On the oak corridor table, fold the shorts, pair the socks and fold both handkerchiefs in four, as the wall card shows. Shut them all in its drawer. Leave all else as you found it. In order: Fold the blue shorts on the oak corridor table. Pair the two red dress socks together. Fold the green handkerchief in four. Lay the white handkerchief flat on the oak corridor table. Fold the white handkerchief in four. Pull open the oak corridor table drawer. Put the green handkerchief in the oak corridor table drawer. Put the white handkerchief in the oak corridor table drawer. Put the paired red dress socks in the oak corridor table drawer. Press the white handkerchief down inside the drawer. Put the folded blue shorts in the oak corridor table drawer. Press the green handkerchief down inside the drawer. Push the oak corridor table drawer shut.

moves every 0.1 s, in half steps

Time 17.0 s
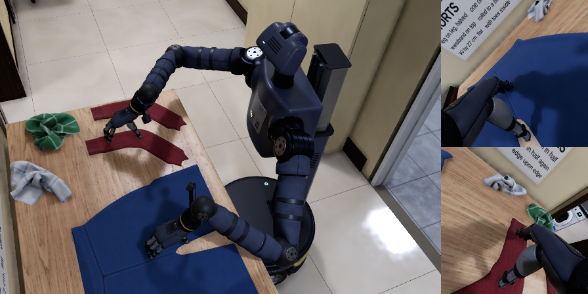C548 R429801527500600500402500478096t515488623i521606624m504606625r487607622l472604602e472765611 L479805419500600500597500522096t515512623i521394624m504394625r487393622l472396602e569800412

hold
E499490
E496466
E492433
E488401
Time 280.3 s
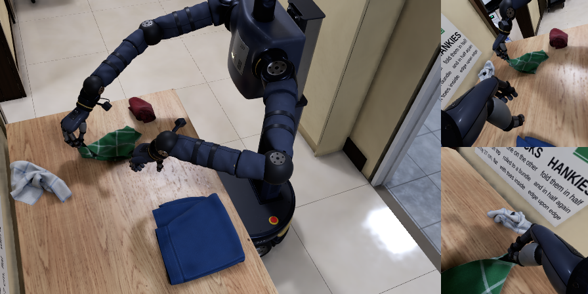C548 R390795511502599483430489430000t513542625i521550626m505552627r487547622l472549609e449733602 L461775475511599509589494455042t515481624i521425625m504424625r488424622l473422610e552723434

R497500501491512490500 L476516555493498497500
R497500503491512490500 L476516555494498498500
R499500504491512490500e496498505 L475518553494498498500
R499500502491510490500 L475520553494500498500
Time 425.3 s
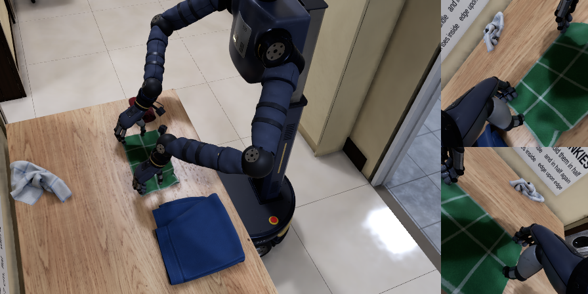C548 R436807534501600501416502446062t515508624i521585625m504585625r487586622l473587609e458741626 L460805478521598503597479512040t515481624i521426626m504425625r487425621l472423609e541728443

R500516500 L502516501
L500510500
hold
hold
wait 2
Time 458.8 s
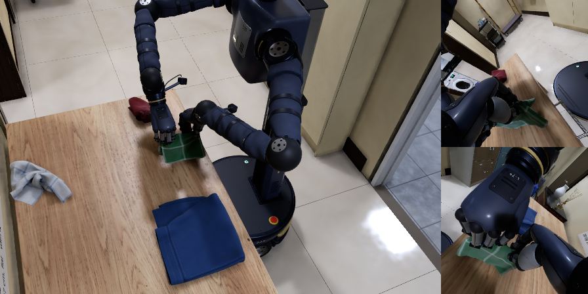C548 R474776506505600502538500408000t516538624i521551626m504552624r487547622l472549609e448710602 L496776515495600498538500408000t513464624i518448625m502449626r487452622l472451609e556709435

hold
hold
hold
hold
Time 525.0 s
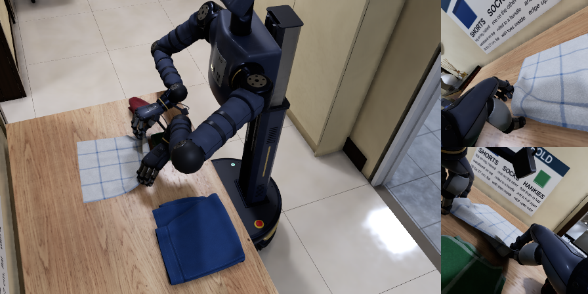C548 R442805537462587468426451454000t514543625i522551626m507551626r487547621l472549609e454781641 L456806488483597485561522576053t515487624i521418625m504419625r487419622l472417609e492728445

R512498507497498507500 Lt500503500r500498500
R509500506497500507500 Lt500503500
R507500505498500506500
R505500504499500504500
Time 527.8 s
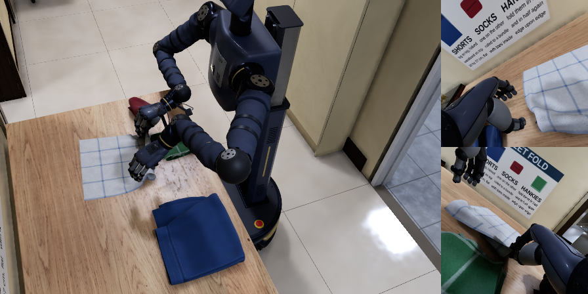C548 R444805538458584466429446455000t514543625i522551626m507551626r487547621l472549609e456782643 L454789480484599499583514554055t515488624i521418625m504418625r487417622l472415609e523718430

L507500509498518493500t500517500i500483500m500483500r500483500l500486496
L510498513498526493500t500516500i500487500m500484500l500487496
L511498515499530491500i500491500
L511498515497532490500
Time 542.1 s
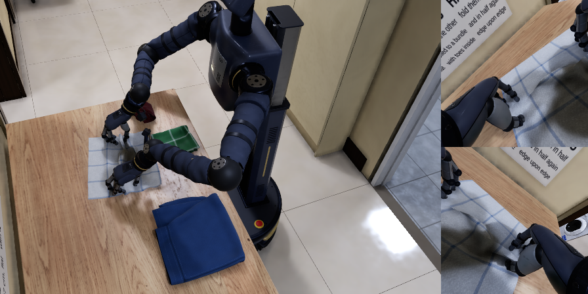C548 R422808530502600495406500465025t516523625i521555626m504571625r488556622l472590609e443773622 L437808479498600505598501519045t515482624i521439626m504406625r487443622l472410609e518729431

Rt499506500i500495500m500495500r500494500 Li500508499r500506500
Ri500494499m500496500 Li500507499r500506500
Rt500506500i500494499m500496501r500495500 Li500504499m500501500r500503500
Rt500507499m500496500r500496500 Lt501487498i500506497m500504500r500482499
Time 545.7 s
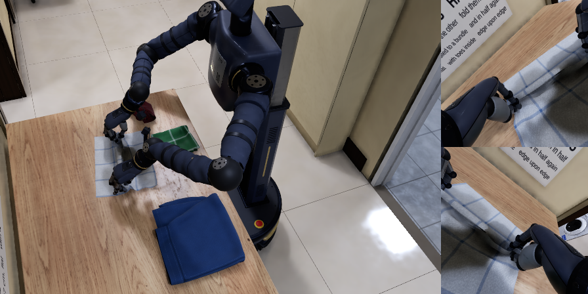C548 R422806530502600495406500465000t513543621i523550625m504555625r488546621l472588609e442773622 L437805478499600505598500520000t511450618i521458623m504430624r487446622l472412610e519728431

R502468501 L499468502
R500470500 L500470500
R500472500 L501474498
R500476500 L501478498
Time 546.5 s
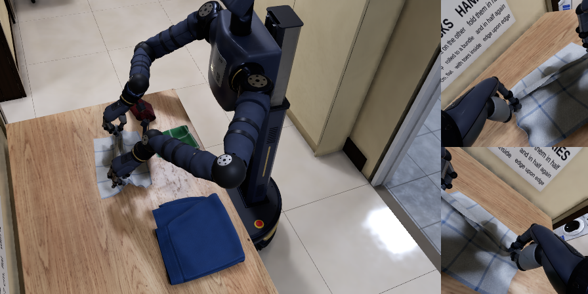C548 R422797530502600495406500465000t511543621i520550625m504555625r488547622l472588609e440770620 L437797478499600505598500519000t511449618i521458623m504430624r487446622l472412610e521724430

hold
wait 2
R499492502 L500492500
R499484502 L500484500
R499476502e497496497 L500476500e504484500
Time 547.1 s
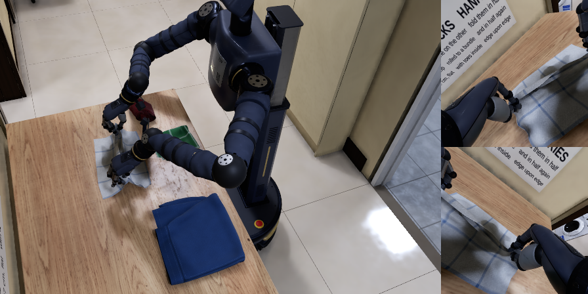C548 R422795531502600495406500465000t511543621i520550625m504555625r488547622l472588609e440769620 L437795478499600505598500519000t511449618i521458623m504430624r487446622l472412610e521724430

R500474500e491486494 L503474499e504482500
R500474500e489482496 L503474499
R499476502 L500478500
R501482503 L500482500
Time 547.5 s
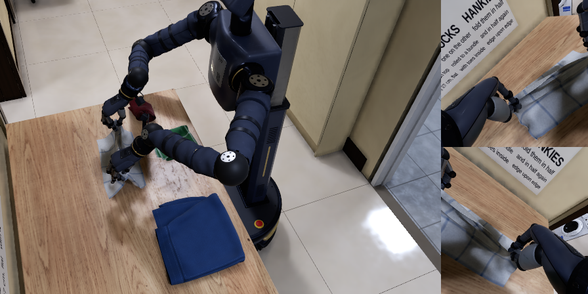C548 R422790531502600495406500465000t511543621i520550625m504555625r488547622l472588609e438767619 L437790478499600505598500520000t511449618i521458623m504430624r487446622l472412610e522721430

R499488502 L500488500
R500494500 L500494500
hold
hold
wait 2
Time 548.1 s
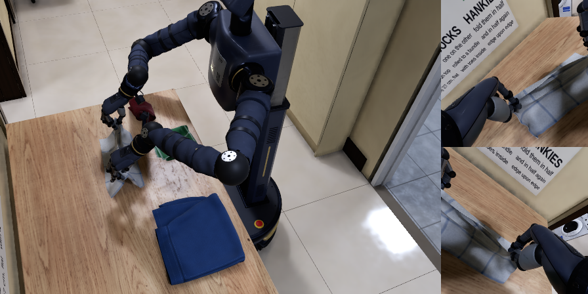C548 R422789531502600495406500465000t511543621i520550625m504555625r488547622l472588609e437766619 L437789478499600505598500519000t511449618i521458623m504430624r487446622l472412610e522720430

R500486500 L500484500
R500470500 L498468499500498500500
R496458499500498500500 L496458500
R493456495500496500500 L494458500500498500500
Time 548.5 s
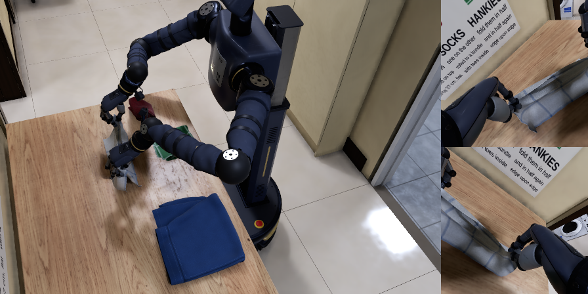C548 R422783531502600495407500464000t511543621i520550625m504555625r488547622l472588609e436764618 L437783478499600505598500520000t511449618i521458623m504430624r487446622l472412610e523718430

R484460492499496502500 L487462495499498502500
R473468487499496504500 L479468488499496504500
R460474480499496504500 L471474482499494504500
R454480475499494504500 L465478480500494504500
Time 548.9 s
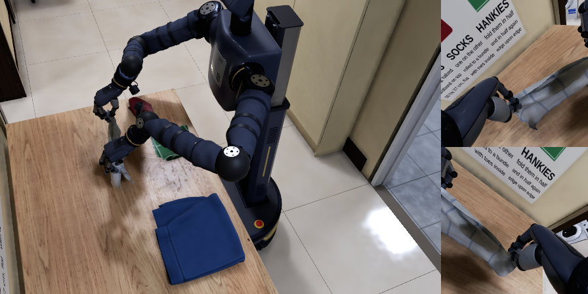C548 R416776528501600495408498461000t511543621i520550625m504555625r488547622l472588609e434759615 L433776476497600505597502523000t511449618i521458623m504430624r487446622l472412610e522716430

R453486473499494504500 L464488477500494504500e488490504
R454494475499494504500 L464494477499494504500
R453498477499494504500 L465498480499494504500
R455500478497496503500e495486491 L466500482499496504500
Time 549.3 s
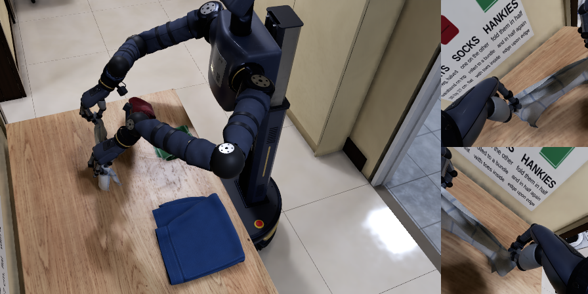C548 R406774522499600494410496457000t511543621i520550625m504555625r488547622l472588609e433756612 L425774471494600504596504527000t511449618i521458623m504430624r487446622l472412610e518715431

R459502478497496503500 L468502483499496504500
R464502482499496504500 L472502485
R475504486499496504500 L479502488499496502500
R482502491 L486502492
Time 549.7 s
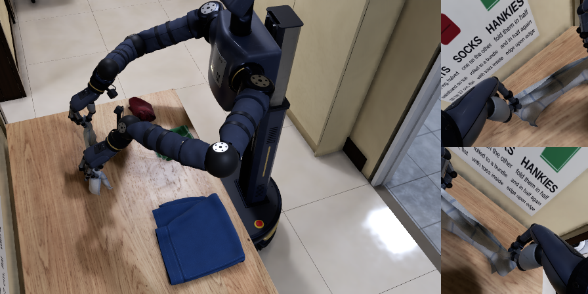C548 R398775518497600493411494455000t511543621i520550625m504555625r488547622l472588609e432754609 L419775468492600503595506530000t511449618i521458623m504430624r487446622l472412610e515715432

L493502495
R496498499 L498500499499500502500
hold
hold
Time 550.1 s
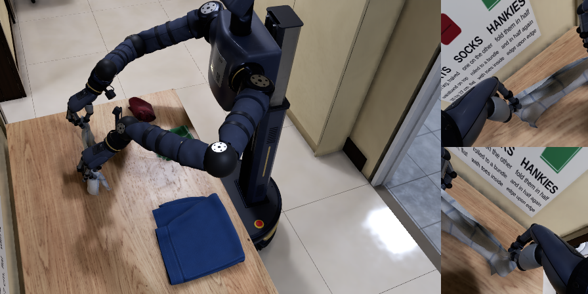C548 R397775518497600492411494454000t511543621i520550625m504555625r488547622l472588609e432754609 L418775467492600503595507530000t511449618i521458623m504430624r487446622l472412610e514716433

hold
hold
hold
hold
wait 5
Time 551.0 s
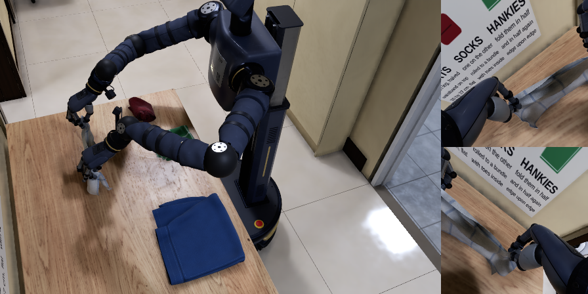C548 R397775518497600492411493454000t511543621i520550625m504555625r488547622l472588609e432754609 L418775467492600503595507530000t511449618i521458623m504430624r487446622l472412610e514716433

R493500495498500506500 L492500493498500506500
R487500489493500512500 L485500488497500514500
R484502485491502518500i499482492 L482502485495498519500
R484502485487502523500 L484502485493498523500
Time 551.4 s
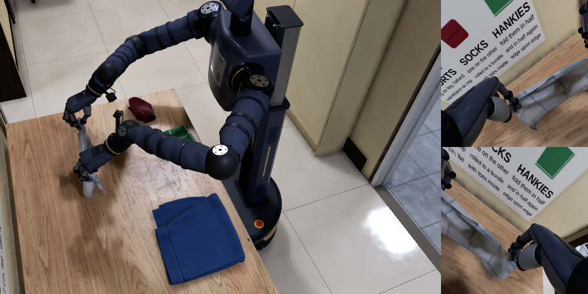C548 R393775515487598488412482456000t511543621i521550625m504555625r488547622l472589609e432755609 L414775465481598500593518531000t511449618i521458623m504430624r487446622l472412610e515717432

R489506485486502525500m500492496 L489504485492498525500
R492508488487502523500t507524488i498482491 L494508489492498527500
R497510490489500523500 L497510490492500527500
R504514495489500523500e507516509 L505514493493500523500e517522494
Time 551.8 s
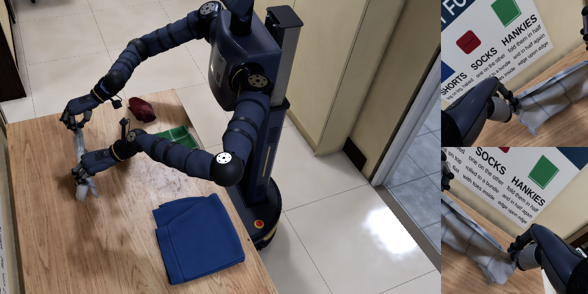C548 R391777512470593479417463459000t511543621i522549625m503555625r488547622l472589609e434760611 L412777462463593494588537530000t511449618i521458623m504430624r487446622l472412610e519723431

R523518502491500518500e512526518 L523518501493498517500
R541518512494500510500e516532519 L541520510495498513500
R552520516495500507500e518532520 L550520515496500509500
R551520518495502507500e517528522 L551520518497500507500
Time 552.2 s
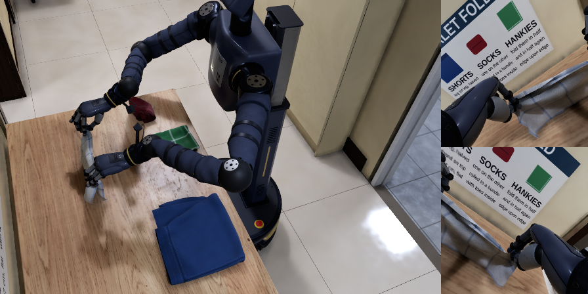C548 R400781514462589475420455461000t512543621i523549625m503555625r488547622l472589609e438766615 L421781464455589491584546529000t511449618i521458623m504430624r487446622l472412610e525727429

R547522516496502505500e516526519 L549522517498500506500
R545524516499500504500 L545524517500500504500
R545526517499500504500 L543524517500500504500
R543528517498500506500 L545526517499500504500
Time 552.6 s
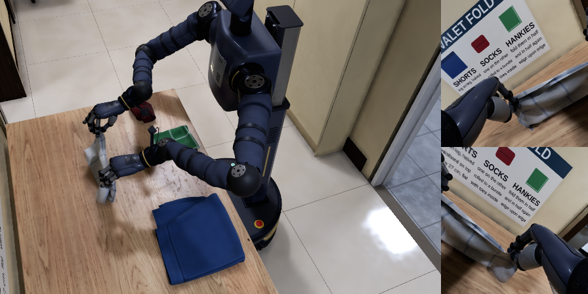C548 R409786518459587473421451462000t512543621i523549625m503555625r488547622l472589609e441772619 L430786467451587490582549529000t511449618i521458623m504430624r487446622l472412610e531731428

R543530517 L545530517499500504500
R541530516499500504500 L541532516499500504500
R541532516499500504500e519520518 L538532517499500504500
R538532517499500504500e517518517 L540532518499500504500
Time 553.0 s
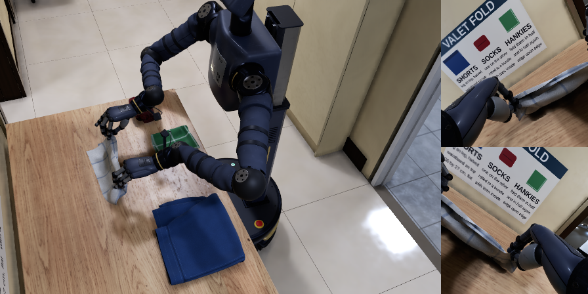C548 R418792521456585472423448463000t512543621i523549625m503555625r488547622l472589609e446777623 L439792471449585489581552528000t511449618i521458623m504430624r487446622l472412610e535734428

R540532518499500504500e519520516 L540532518499500504500
R540532518499500504500e524522516 L541532516499500504500
R540530518499502504500e524520516 L541532516499500504500
R540530518e524520516 L540530518499500504500
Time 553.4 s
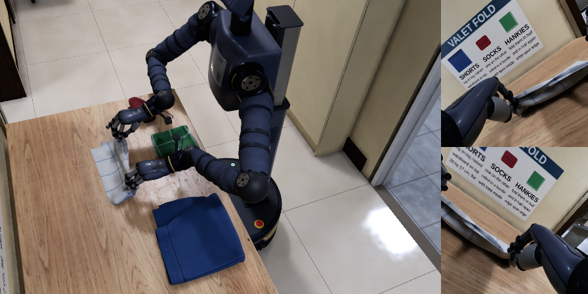C548 R427799525454584471424446464000t512543621i523549625m503555625r488547622l472589609e450781627 L448799474446583488579555527000t511449618i521458623m504430624r487446622l472412610e538738429

R543530517499500502500e522520515 L540530518
R541528516499500504500e522518515 L540526518499500502500
R539522515e520516514 L541522516499498502500
R535516516497500501500e519514512 L535516516499500502500
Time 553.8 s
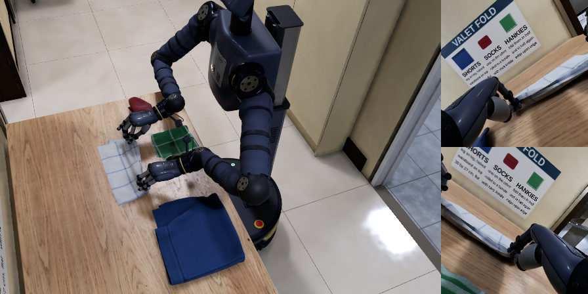C548 R435804528452583470425444465000t511543621i523549625m503555625r488547622l472589609e455785630 L456804478445582487578556528000t511449618i521458623m504430624r487446622l472412610e540741429

R527512513 L527512513499500502500
R519508507499500502500 L519508507
R509502504 L509504504
R504500501
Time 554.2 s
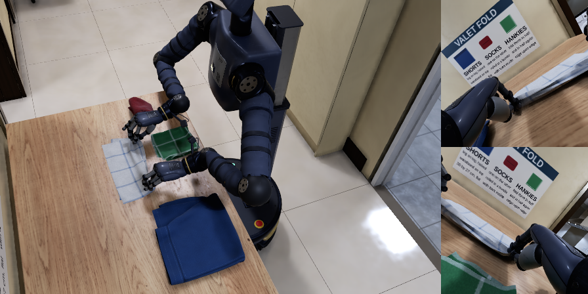C548 R439805530451582470426443465000t511543621i523549625m503555625r488547622l472589609e458787631 L460805479444582487577557528000t511449618i521458623m504430624r487446622l472412610e541743430

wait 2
Rt506521491i497486494m501494497r499502500 L502498501t506490495i498509495m500501500r500499500l501500500
R502498501t505506497i498499498m501502499r499507501l500493501 Lt505504502i500495501r500496500l500504501
R504498501t504488502i499514500m501511500r499515501l500486500 L504498501t504520505i501479503m500500501r500491500l501515500
R506498502t505481503i501519500m501513501r499518501l501486499 L504498501t503526506i500475503r499487500l502516499
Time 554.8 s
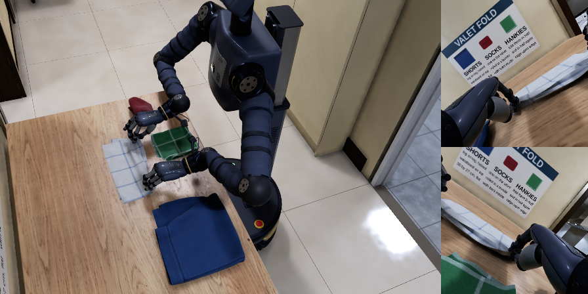C548 R439805530451582470426443465000t511542621i521553625m504559624r487554622l472581611e458787631 L460805479444582487577557527000t511452619i521454623m505431624r487442622l472419611e541743430

R506498502t505478503i500519500m500512501r500515499 L506498502i500477503r500489499l500509498
R507496503t501489501i500510500m500505500r500509500l500497499 L507498503t502512502
R509496504t500497500i500502500m500501500r501505499 L510496506i500496500r501497500
R509496504 L510496506
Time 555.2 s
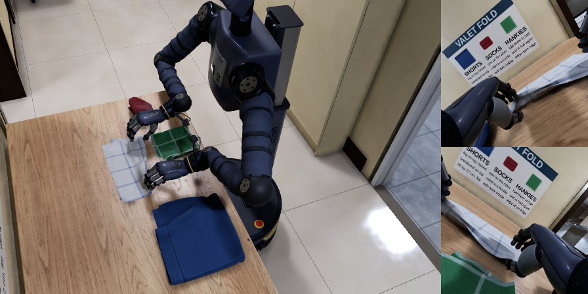C548 R441804531451582470426443465032t516523624i521570625m504569625r487569622l472572609e458788631 L462804480444582487577557527029t515475624i521432626m504430625r488431621l472428609e542743430

R507498503 Lr500499500
hold
L500500500
hold
R501498503 L502498501
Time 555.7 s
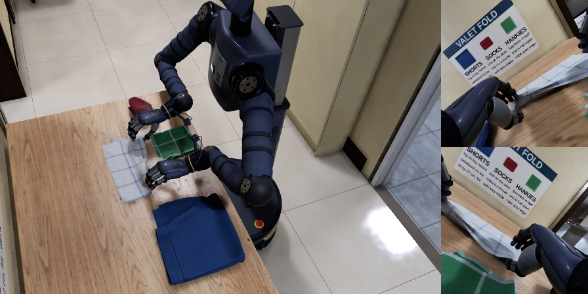C548 R442804531451582470426443465031t515524624i521569625m504569625r488570621l472572609e459788631 L462804480444582487577557527030t515475624i521431626m504430625r488430621l472428609e542743430

R510492508 L514492503
R519484512501500498500 L524484505
R518470514506498491500e491492501 L522472504503502493500
R513460511508494486500e480486496 L513470501504504489500
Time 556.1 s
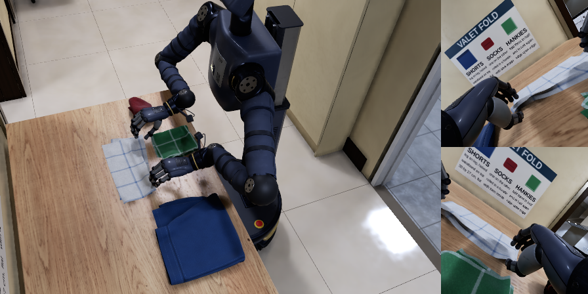C548 R445801533454584471424445464031t515524624i521569625m504569625r488570621l472572609e459788632 L466801481446583488579555527030t515476624i521431626m504430625r488430621l472428609e546740429

R504472506506496490500e484488496 L504480500503504493500
Re494496498 L500494500
R501498498
hold
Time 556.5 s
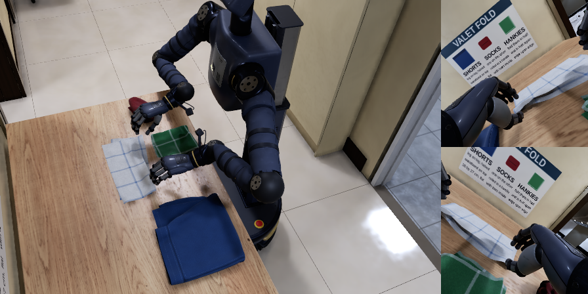C548 R445797534458586472423450461031t515524624i521569625m504569625r488570621l472572609e457786631 L467799481449585490581552527030t515476624i521431626m504430625r488430621l472428609e549738429

hold
hold
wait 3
Le508506501
Le516512504
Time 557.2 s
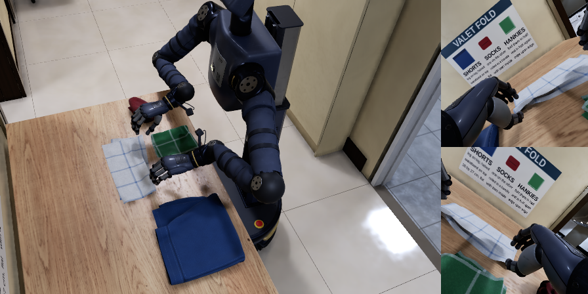C548 R446797534458586472423450461031t515524624i521569625m504569625r488570621l472572609e457786631 L467799481449585490581552527030t515476624i521431626m504430625r488430621l472428609e549738429

Le519514505
Le519514505
Le519514505
Le517512505
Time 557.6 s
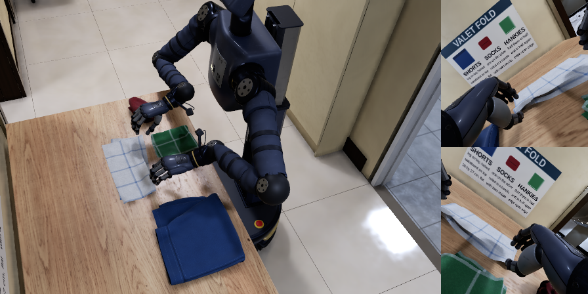C548 R446797534458586472423450461031t515524624i521569625m504569625r488570621l472572609e457786631 L467799481449585490581552527030t515476624i521431626m504430625r488430621l472428609e553741430

Le517512507
Le517514507
Le517514507
Le517514507
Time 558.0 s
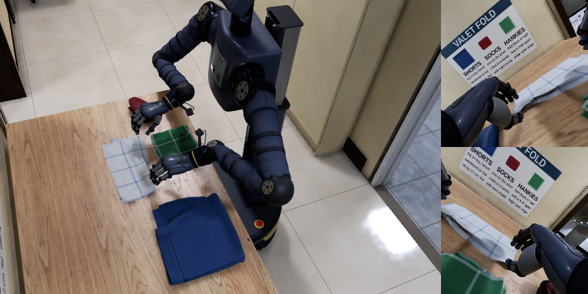C548 R446797534458586472423450461031t515524624i521569625m504569625r488570621l472572609e457786631 L467799481449585490581552527030t515476624i521431626m504430625r488430621l472428609e557744431

Le517512507
Le518514509
Le518516509
R499500502t500498500i500503500m500503500r500502500l500503500 L500500500t500503500i500497500m500497501r500497500l500497500e518516509
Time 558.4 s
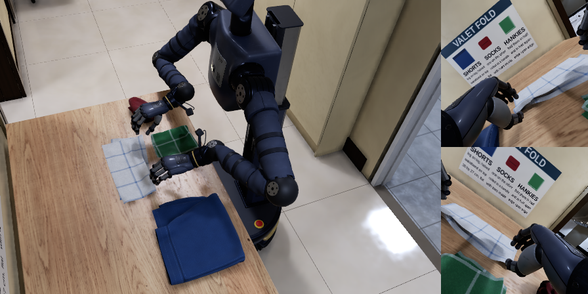C548 R446797534458586472423450461031t515524624i521569625m504569625r488570621l472572609e457786631 L467799481449585490581552527030t515476624i521431626m504430625r488430621l472428609e561747433

R492484510500500496500t500491500i500509500m500509500r500509500l501507500 L482492497500502500500t500509500i500491500m500491501r500491500l500492500e505516509
R484466519500502489500r500508500 L458484492499504497500e489514502
R478456528500504483500l500505500 L441480492500506496500l500495500e473514498
R475454531499506480500l500503500 L436480494500512494500
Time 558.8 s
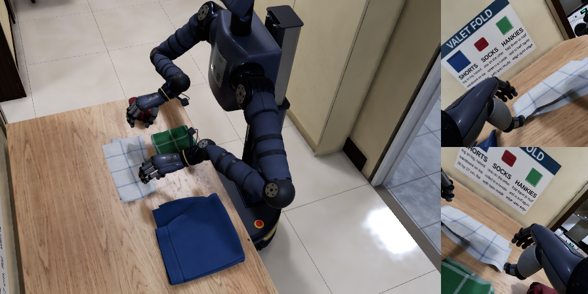C548 R442790538466590473418457463048t515515624i521578625m504578625r487578622l473580609e454784633 L457796480450586492583550524047t515484624i521422626m504422626r488421621l472420609e559750433

R473462530498506484500 L442484501498520493500
R475472527496506488500 L450486508497526490500
R473478524495506490500 L456490515495530490500
R474482522495506490500 L457490517495532490500
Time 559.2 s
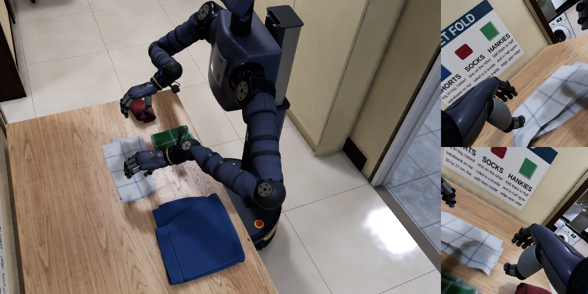C548 R437785544473592471412464468048t515515624i521578625m504578625r487579621l473581609e452780638 L447793482456590498590544505048t515484624i521422626m504421626r488421621l472420609e552750432

R473486520495506490500 L458492520498530489500
R474488518495508490500 L459492523498530489500
R474488518495508490500 L462494526497532490500
R474488516495506490500 L463494529497532490500
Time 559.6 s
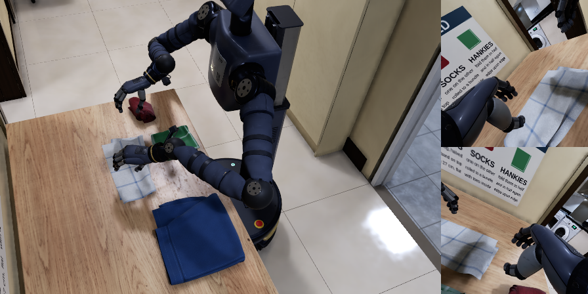C548 R432782547479593469408470473048t515515624i521578625m504578625r487579621l473581609e451778642 L438792488464593506592536483048t515484624i521422626m504421626r488421621l472420609e543750432

R474488516495506490500e493484519 L465494529496530488500
R473490515494508489500e493484517 L467496530496530488500
R473490515494508489500 L469496529497532490500
R474490516495506490500 L469496529497532490500
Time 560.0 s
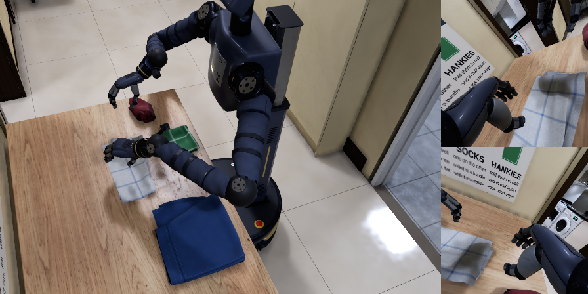C548 R426780551485593466405477479048t515515624i521578625m504578625r487579621l473581609e450775645 L432791494474596511588528462048t515484624i521422626m504421626r488421621l472420609e531748432

R476486517495506491500 L471498530495530490500
R476486518493506491500 L473500530494530489500
R473486520490508492500 L473502530493532491500
R474486518490508494500 L473502530492532493500
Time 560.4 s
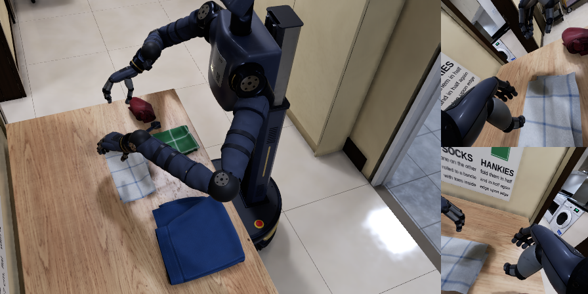C548 R421777554489592462403482485048t515515624i521578625m504578625r487579621l473581609e450773649 L426792501483598511578520441048t515484624i521422626m504421626r488421621l472420609e519746434

R476486518490508494500 L473506530492530493500
R476486518490508494500 L473506530492530493500e439494524
R476488518490506494500 L475510531490530492500
R476488518490506492500 L475510531490532492500
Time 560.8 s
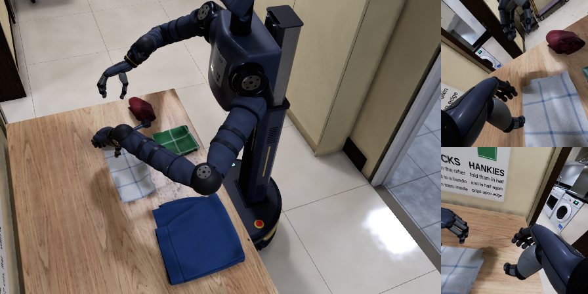C548 R416774558491589455401486491048t515515624i521578625m504578625r487579621l473581609e452771654 L421794507491599507564511424048t515484624i521422626m504421626r488421621l472420609e506745439

R476486518490508492500 L477512532492532493500
R474486516490508494500 L478512530491530494500
R477486515490506494500 L482514529491528494500
R482488514491506494500 L485512526494524493500
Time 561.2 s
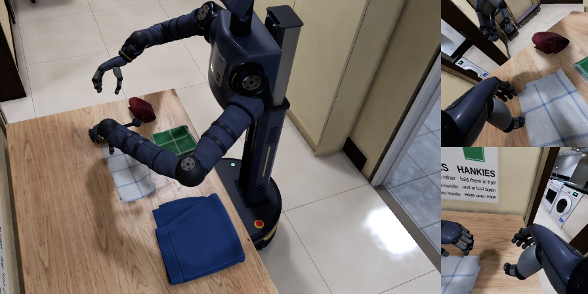C548 R411771561494586449400491497048t515515624i521578625m504578625r487579621l473581609e453770657 L417796513497600502546503411048t515484624i521422626m504421626r488421621l472420609e495746447

R485492511493506497500 L488510521495518496500
R489494506494504498500 L492506514495514496500
R494496504 L497504507
hold
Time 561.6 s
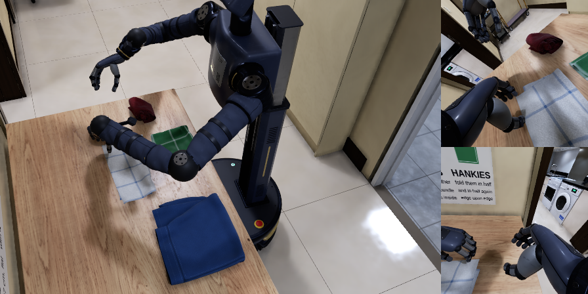C548 R409770563494584447400493500048t515515624i521578625m504578625r487579621l473581609e453769658 L415798516500600500538500408048t515484624i521422626m504421626r488421621l472420609e489747452

L500500500
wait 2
L498506499500502500500
L496514499500504500500
L494520498500506500500
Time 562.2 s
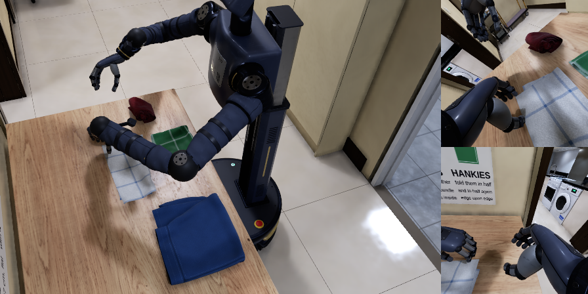C548 R409770563494584447400492500048t515515624i521578625m504578625r487579621l473581609e453769659 L415799516500600500537500407048t515484624i521422626m504421626r488421621l472420609e489747452

L494524500499508502500
L496528500500508500500
L498528499500506500500
L500526500
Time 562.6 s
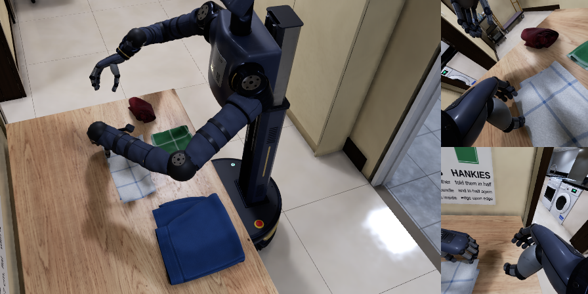C548 R409770563494584447400492500048t515515624i521578625m504578625r487579621l473581609e453769659 L414805516500600500532500405048t515484624i521422626m504421626r488421621l472420609e488750455

L500522500
L500518500
L500512500e497500501
L500506500
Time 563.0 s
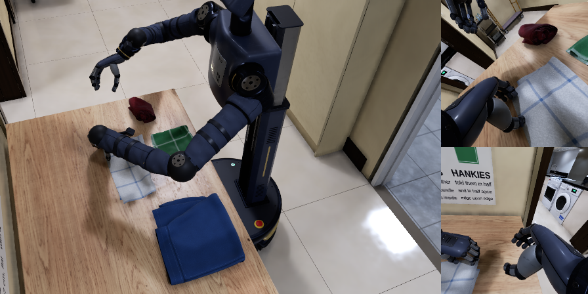C548 R409770563494584447400492500048t515515624i521578625m504578625r487579621l473581609e453769658 L414808516499600500532500405047t515484624i521423626m505422625r488421621l472420609e488752455

Lm499499500
Li500499500
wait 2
Lt500498500i500502500m500502500r500502500l500503500
Lt500495500i500505500m500505500r500505500l500506500
hold
